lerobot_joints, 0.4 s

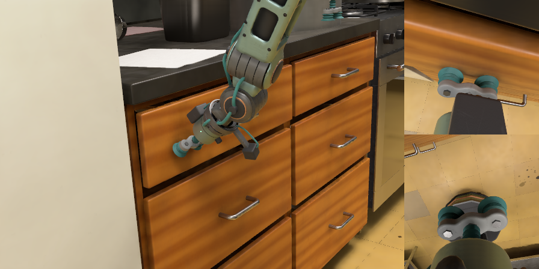R joints 141 -1 17 81 20 -59 -4, 613 -164 240, 0 0 -100, 0 -100 0, 40. L joints 115 13 10 92 3 28 -15, 718 270 27, 78 -1 -62, -1 -100 1, 40. Torso joints 519. Camera 57 989 359, 62 -72 -30, -77 -64 -6
{"right_j1.pos": 140.7, "right_j2.pos": -0.7, "right_j3.pos": 16.9, "right_j4.pos": 81.4, "right_j5.pos": 19.9, "right_j6.pos": -58.8, "right_j7.pos": -3.5, "right_grip.pos": 100, "left_j1.pos": 114.9, "left_j2.pos": 13.1, "left_j3.pos": 10.3, "left_j4.pos": 91.6, "left_j5.pos": 3.0, "left_j6.pos": 27.5, "left_j7.pos": -14.9, "left_grip.pos": 100, "t1.pos": 519.3}

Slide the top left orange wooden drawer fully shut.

{"right_j1.pos": 140.3, "right_j2.pos": -0.7, "right_j3.pos": 16.8, "right_j4.pos": 81.0, "right_j5.pos": 19.9, "right_j6.pos": -59.0, "right_j7.pos": -3.6, "right_grip.pos": 100, "left_j1.pos": 113.4, "left_j2.pos": 12.5, "left_j3.pos": 10.7, "left_j4.pos": 87.6, "left_j5.pos": 3.1, "left_j6.pos": 24.9, "left_j7.pos": -14.7, "left_grip.pos": 100, "t1.pos": 519.3}
